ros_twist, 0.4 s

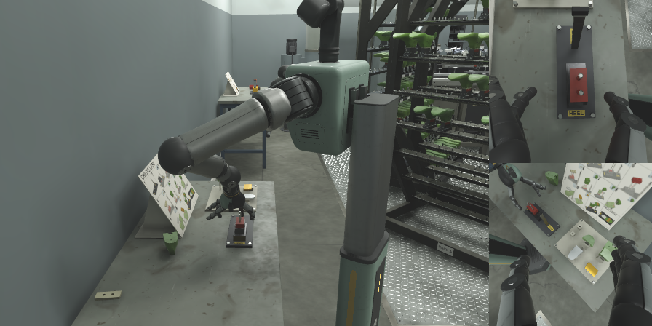R 497 -285 332, 13 61 -78, 98 -20 1, 126, tips 0 -75 145, 23 74 147, 0 74 147, -23 74 147. L 359 98 95, 22 -44 -87, -91 -42 -1, 108, tips 0 64 145, 23 -103 129, 0 -62 147, -23 -100 131. Base. Camera -428 1234 773, 52 -79 -32, -84 -54 -1

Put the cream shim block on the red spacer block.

right_twist: {linear: {x: 0.000, y: 0.001, z: 0.000}, angular: {x: 0.00, y: 0.00, z: 0.00}}
right_gripper: {position: 0.126}
right_thumb: {thumb_x: 0.000, thumb_y: 0.000, thumb_z: 0.000}
right_index: {index_x: 0.000, index_y: 0.000, index_z: 0.000}
right_middle: {middle_x: 0.000, middle_y: 0.000, middle_z: 0.000}
right_ring: {ring_x: 0.000, ring_y: 0.000, ring_z: 0.000}
left_twist: {linear: {x: 0.082, y: 0.271, z: 0.009}, angular: {x: 0.27, y: 0.08, z: -0.75}}
left_gripper: {position: 0.083}
left_thumb: {thumb_x: 0.000, thumb_y: -0.016, thumb_z: 0.002}
left_index: {index_x: 0.000, index_y: 0.000, index_z: 0.000}
left_middle: {middle_x: 0.000, middle_y: 0.034, middle_z: 0.001}
left_ring: {ring_x: 0.000, ring_y: 0.000, ring_z: 0.000}
cmd_vel: {linear: {x: 0.000, y: 0.000}, angular: {z: 0.000}}
